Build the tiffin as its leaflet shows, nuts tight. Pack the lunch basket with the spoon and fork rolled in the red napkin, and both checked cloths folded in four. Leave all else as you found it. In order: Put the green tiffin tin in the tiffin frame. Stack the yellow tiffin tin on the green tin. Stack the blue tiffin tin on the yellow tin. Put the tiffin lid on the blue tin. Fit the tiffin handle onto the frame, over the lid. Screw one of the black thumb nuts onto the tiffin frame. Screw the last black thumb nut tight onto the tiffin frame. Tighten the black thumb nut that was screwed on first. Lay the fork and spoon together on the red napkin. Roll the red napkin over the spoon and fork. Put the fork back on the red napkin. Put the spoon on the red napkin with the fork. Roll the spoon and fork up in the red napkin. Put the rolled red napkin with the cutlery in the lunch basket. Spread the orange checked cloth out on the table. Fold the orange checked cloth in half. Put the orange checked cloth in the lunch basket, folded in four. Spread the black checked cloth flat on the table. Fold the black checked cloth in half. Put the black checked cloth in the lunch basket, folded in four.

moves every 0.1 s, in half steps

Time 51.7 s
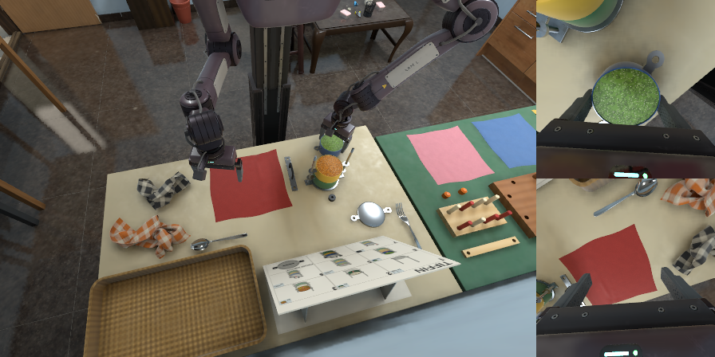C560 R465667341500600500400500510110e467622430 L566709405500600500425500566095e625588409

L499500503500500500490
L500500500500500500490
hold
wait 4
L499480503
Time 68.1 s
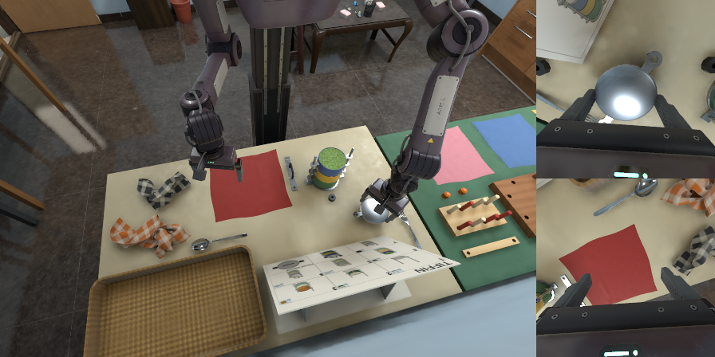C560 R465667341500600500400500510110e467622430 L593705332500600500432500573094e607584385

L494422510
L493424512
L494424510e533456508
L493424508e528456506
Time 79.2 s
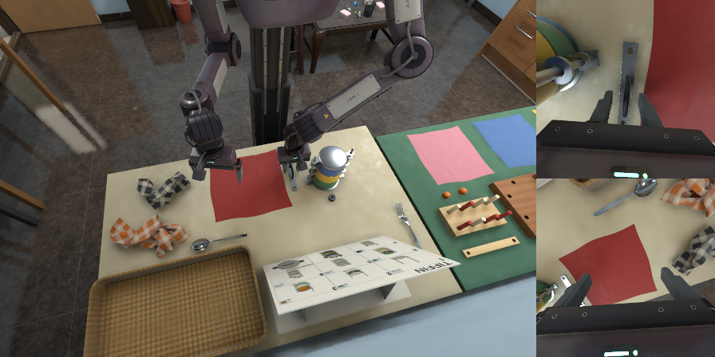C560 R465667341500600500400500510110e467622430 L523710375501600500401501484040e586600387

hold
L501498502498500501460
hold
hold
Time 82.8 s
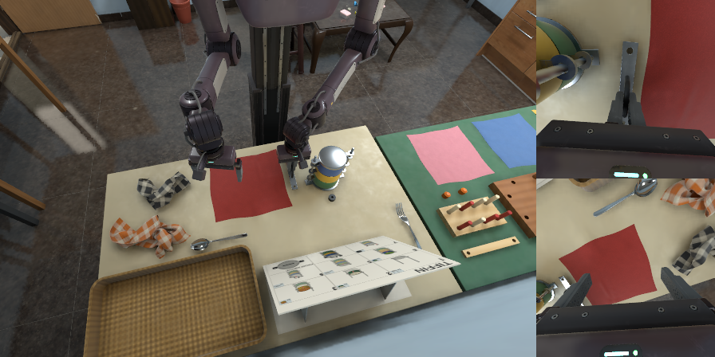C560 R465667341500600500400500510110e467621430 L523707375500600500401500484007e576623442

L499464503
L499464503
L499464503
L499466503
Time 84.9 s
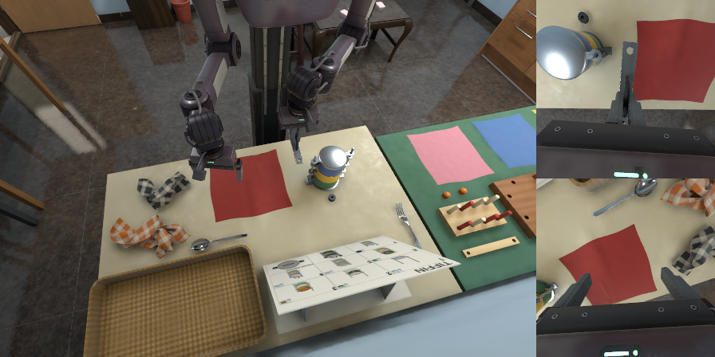C560 R465667341500600500400500510110e467621430 L523665375500600500401500484007e569623451

Le468500507
Le467498505
Le465496502
Le462496501
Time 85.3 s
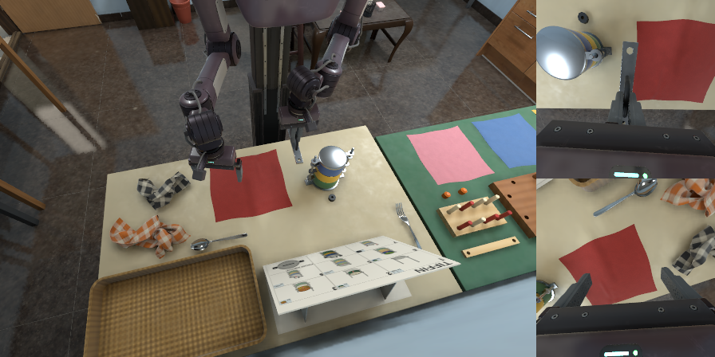C560 R465667341500600500400500510110e467621430 L523665375500600500401500484007e562622452

Le462496501
L501498502e462496499
Le470496497
hold
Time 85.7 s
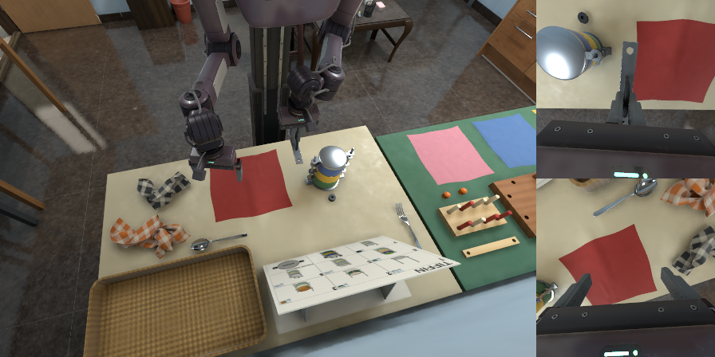C560 R465667341500600500400500510110e467622430 L523665375500600500401500484007e555622452

hold
L512496501500488500500
L521494498500476500500
L525496497500470500500
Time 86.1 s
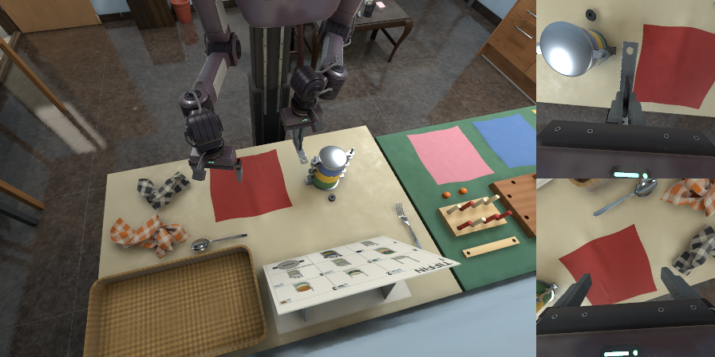C560 R465667341500600500400500510110e467622430 L525664375500600500404500472007e555621453

L525496497500470500500
L526494498498470501500
L524494499498470501500
L523494497500470500500
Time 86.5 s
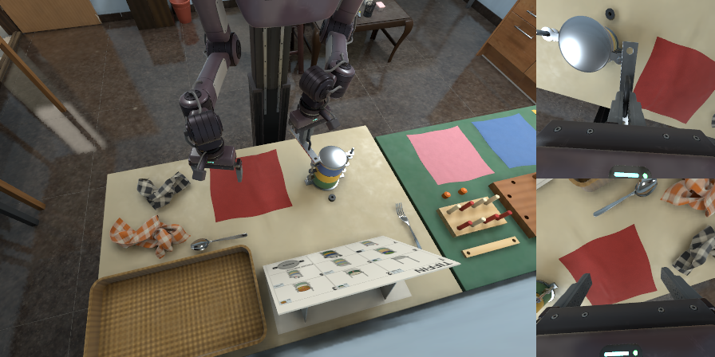C560 R465667341500600500400500510110e467622430 L531664374500600500413500451007e557621454

L525496497500470500500
L525496497500472500500
L524496499500470500500
L524496499500468500500e496498502
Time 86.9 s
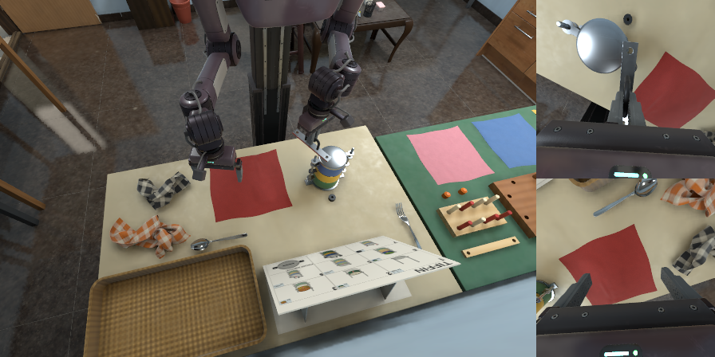C560 R465667341500600500400500510110e467622430 L536663373500600500427500432007e557621455

L523498497500468500500
L521498498500466500500
L523498497499464498500
L523498497500466500500
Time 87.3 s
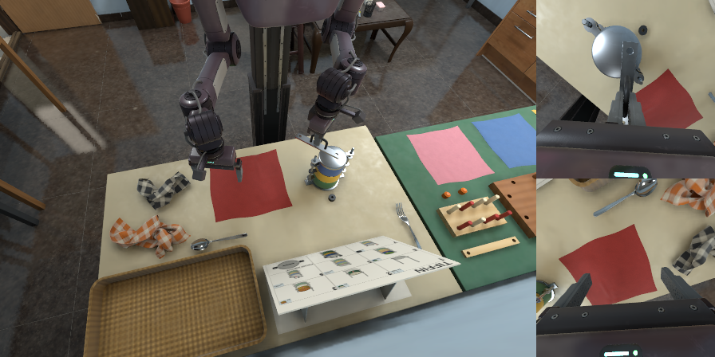C560 R465667341500600500400500510110e467621430 L541663371500600500447500415007e558621456

L523498497500466500500
L521500498500466500500
L523500497499466498500
L523498497500466500500
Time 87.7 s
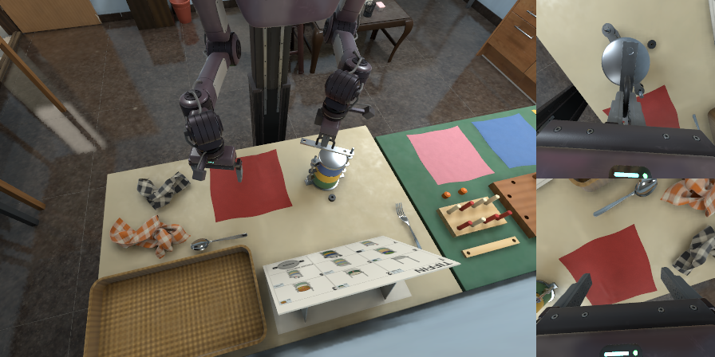C560 R465667341500600500400500510110e467621430 L546663371500600500472501404007e560621456

L523498497498466501500
L521500498498466501500
L524500499500464500500e499502498
L524498499500464500500e498502496
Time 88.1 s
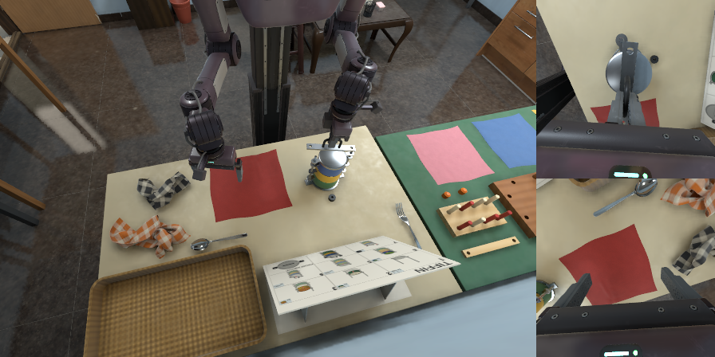C560 R465667341500600500400500510110e467622430 L552664370499600500499500400007e560621457

L521498498499466498500e503500496
L521498498499466498500e505500497
L521500497500468500500e505502497
L513504498500480500500
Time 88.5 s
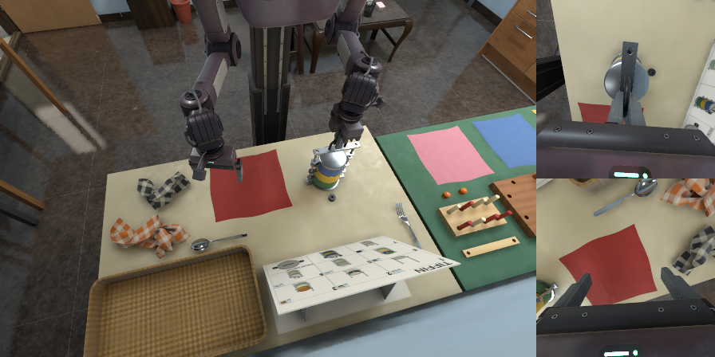C560 R465667341500600500400500510110e467622430 L556664369500600500523500403007e561621457

L505506502
L502508504
L499508503
hold
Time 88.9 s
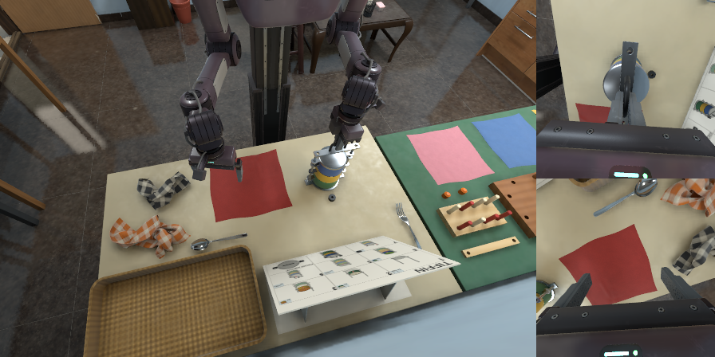C560 R465667341500600500400500510110e467622430 L556666369500600500524500403007e562621457

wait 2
L498500501
L495500498
L493500499
L493500499
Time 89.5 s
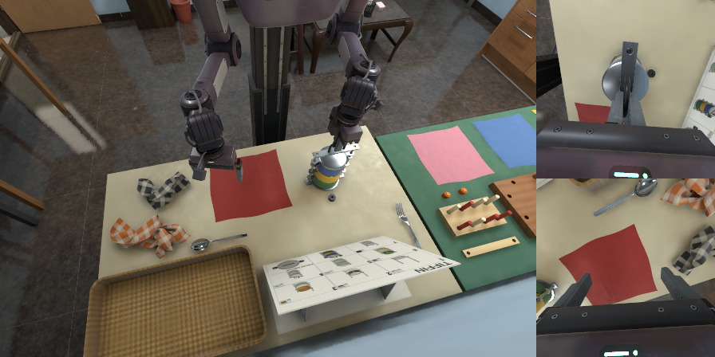C560 R465667341500600500400500510110e467622430 L555666368500600500524500403007e563622457

hold
hold
hold
L499502503
L499504503
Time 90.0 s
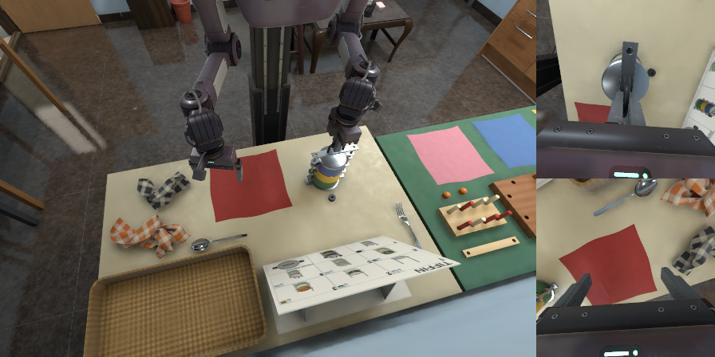C560 R465667341500600500400500510110e467622430 L555667368500600500524500403007e563622456

L501506502
L501506502
L501506502
L501504502
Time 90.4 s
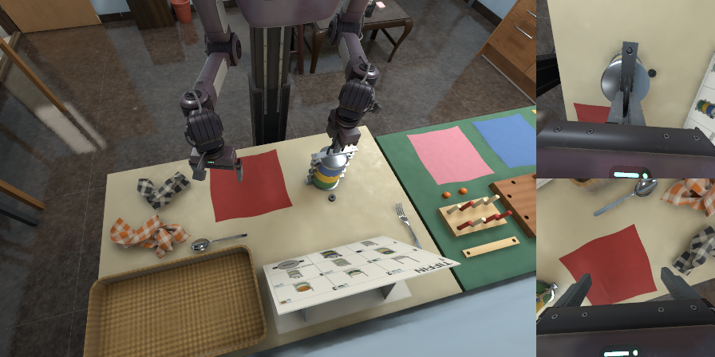C560 R465667341500600500400500510110e467622430 L555668368500600500524500403007e564622456

hold
hold
L499498503
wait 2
L501504502
L501510502
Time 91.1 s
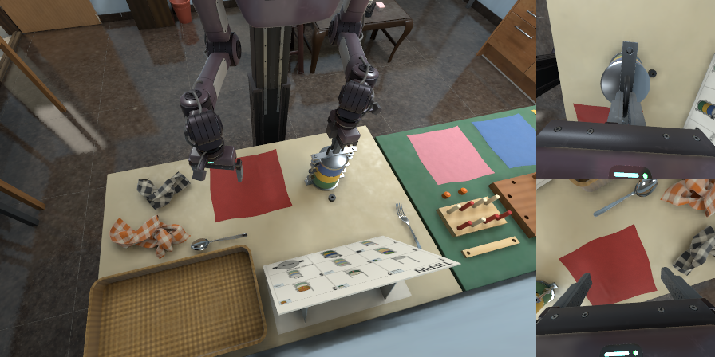C560 R465667341500600500400500510110e467622430 L555669368500600500524500403007e564622456

L499512503
L499512503
L499510503
L501506502
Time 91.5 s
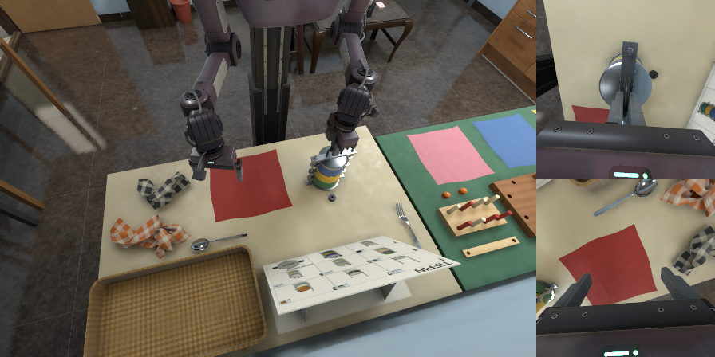C560 R465667341500600500400500510110e467622430 L555672368500600500524500403007e566622457

L501506502
L499506503
hold
hold
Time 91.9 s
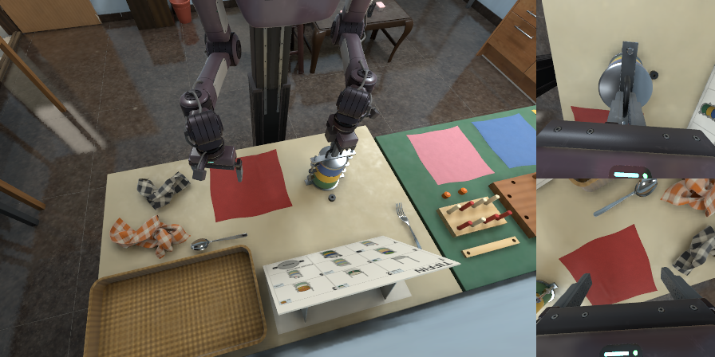C560 R465667341500600500400500510110e467622430 L555673368500600500524500403007e566622457

L499502503500500500523
hold
hold
hold
L501498502
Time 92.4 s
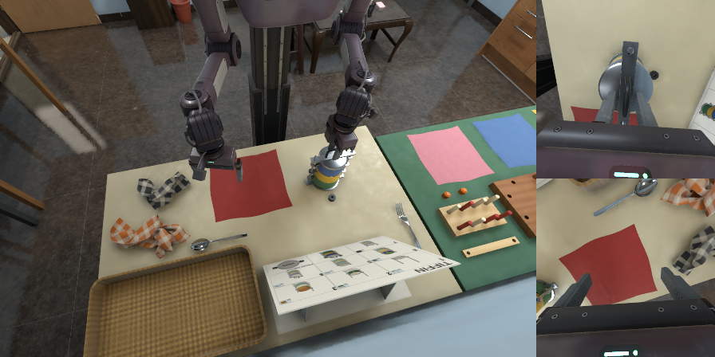C560 R465667341500600500400500510110e467622430 L555674368500600500524500403030e566622457

hold
L501494502
L501478502
L499458503
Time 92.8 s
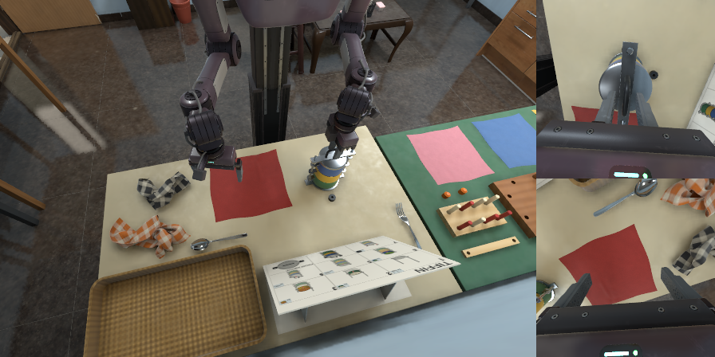C560 R465667341500600500400500510110e467622430 L555672368500600500524500403030e565622457

L499448503
L499452503
L501472502
L501490502
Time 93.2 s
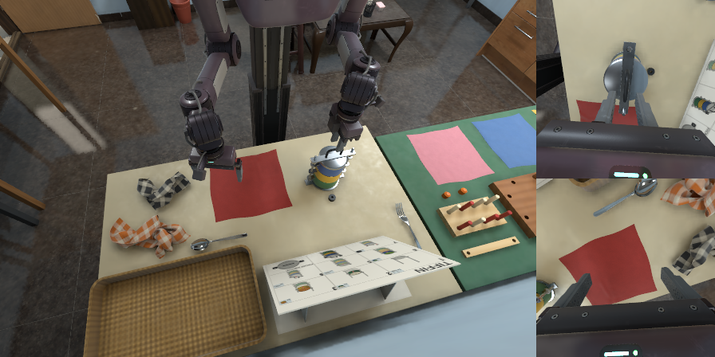C560 R465667341500600500400500510110e467622430 L555663368500600500524500403030e562622456

hold
hold
L507500470500502500540
L515500439500502500540
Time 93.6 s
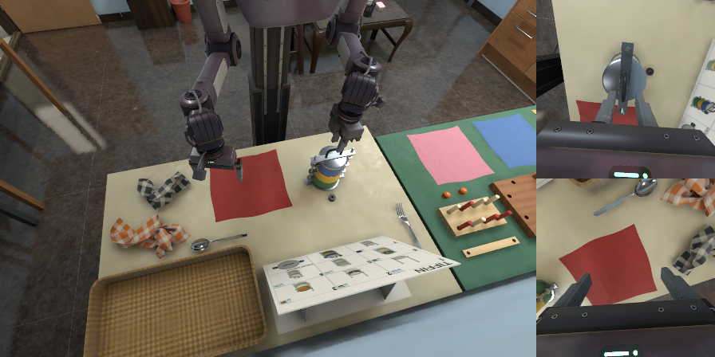C560 R465667342500600500400500510110e467622430 L555662365500600500523500403030e562622453

L516498428500502500540
L515498426500504500540
L516498428498504501540
L516498432498504501540
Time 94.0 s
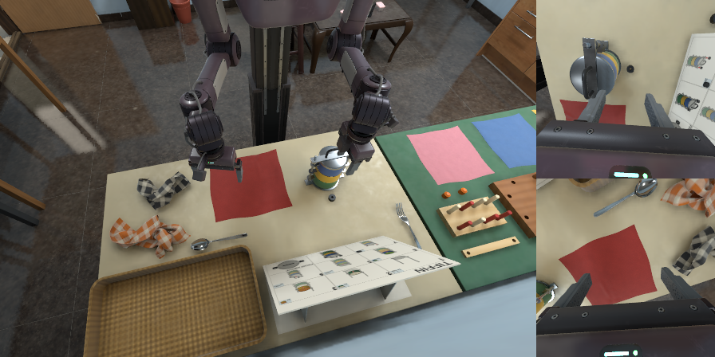C560 R465667341500600500400500510110e467622430 L559662349500600501521501402069e561624437

L516498432498504501540
L515502435498504501540
L508520462
L503540492
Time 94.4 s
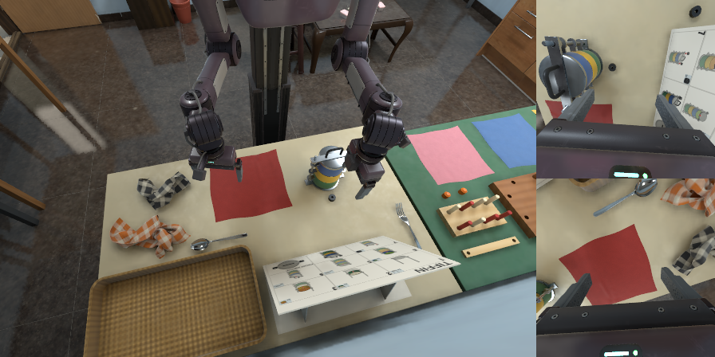C560 R465667341500600500400500510110e467622430 L562664335499600500518500402104e563622425

L501550506
L501550506
L500554504
L499560503
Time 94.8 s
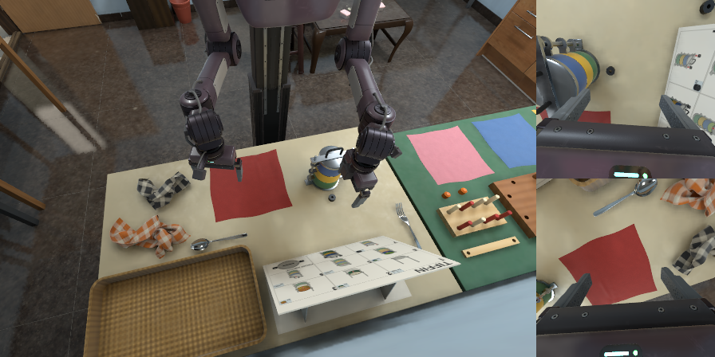C560 R465667342500600500400500510110e467621430 L562676336499600500519500402110e566623426

L501562502
L501562502
L499560503e520496486
L499556503e519496484
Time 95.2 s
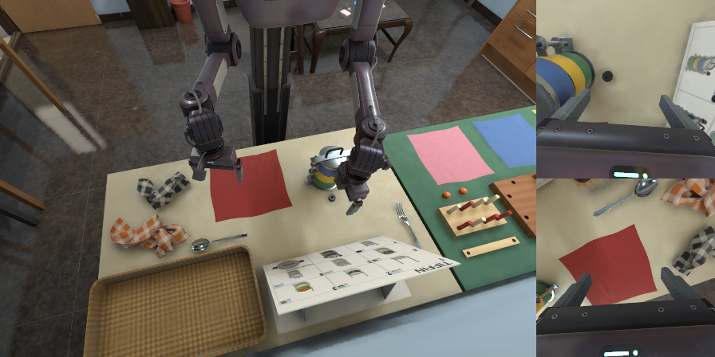C560 R465667341500600500400500510110e467621430 L561691336499600500519500402110e570622425

L501534502
hold
hold
hold
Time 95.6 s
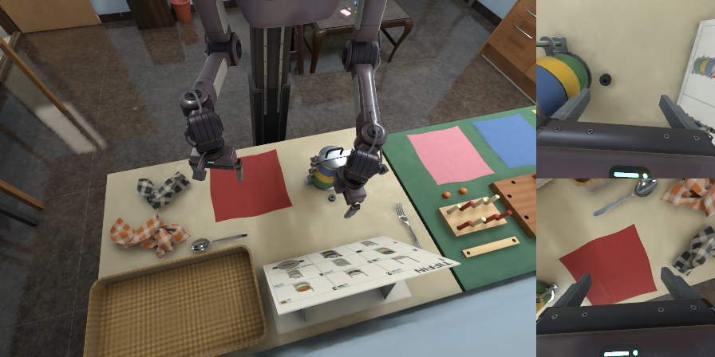C560 R465667341500600500400500510110e467621430 L562695336499600500519500402110e571622424

L499514503
L498530505
L501536506
L501536506
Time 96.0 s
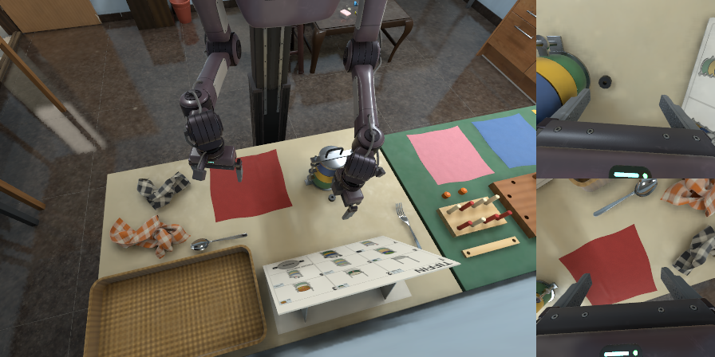C560 R465667341500600500400500510110e467621430 L561701337499600500519500402110e572622423

L501536506
L499534507
L498528505
L499520503
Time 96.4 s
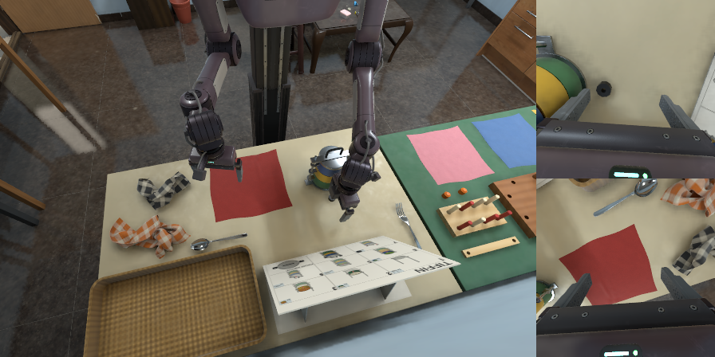C560 R465667341500600500400500510110e467621430 L561708338499600500519500402110e572622421

L501518502
L501518502
L498518501
L499518503
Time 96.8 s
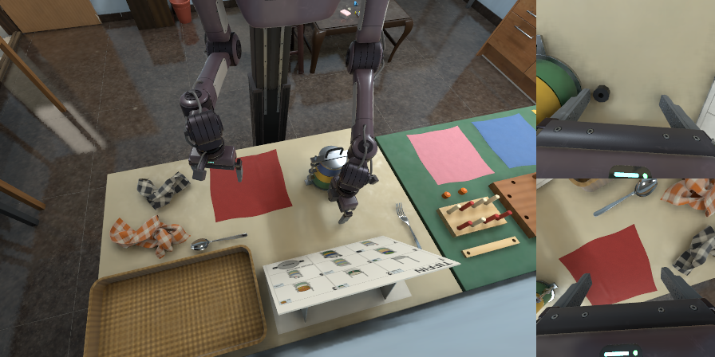C560 R465667341500600500400500510110e467621430 L561713337499600500519500402110e572621419

L501510502
hold
hold
L499498503500500500460
L499498503500500500460
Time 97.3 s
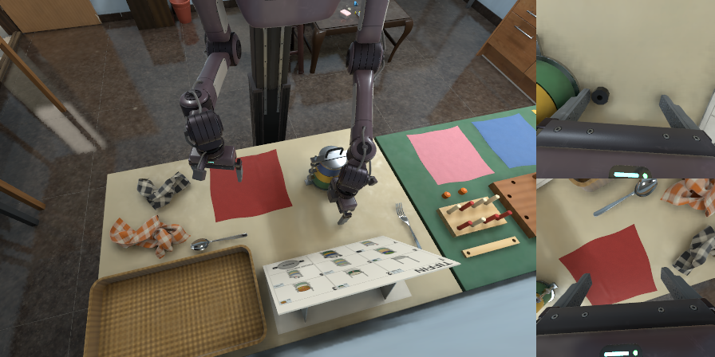C560 R465667341500600500400500510110e467621430 L561714337499600500519500402110e572621419

L501498502500500500460
hold
L501500502500500500460
L501500502500500500460
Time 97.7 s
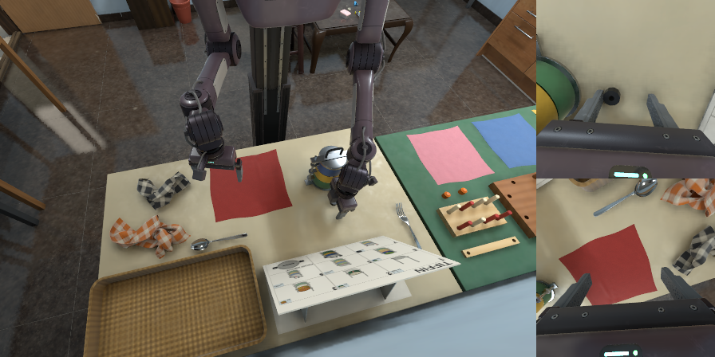C560 R465667341500600500400500510110e467621430 L561714338499600500519500402062e572621419

L499498503500500500460
L499498503500500500460
L499498503500500500460
hold
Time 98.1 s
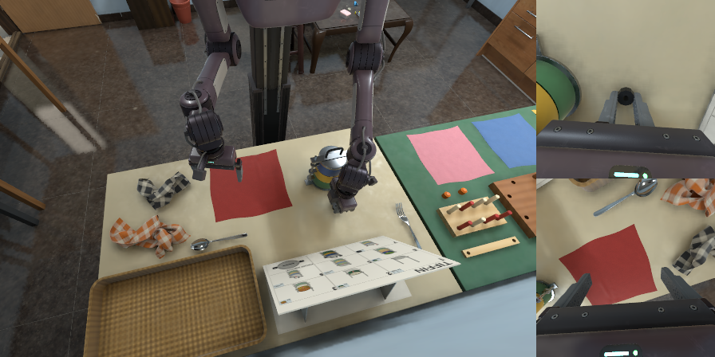C560 R465667341500600500400500510110e467621430 L561714338499600500519500402023e572621419

hold
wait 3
L502486499
L501474497
L501468497
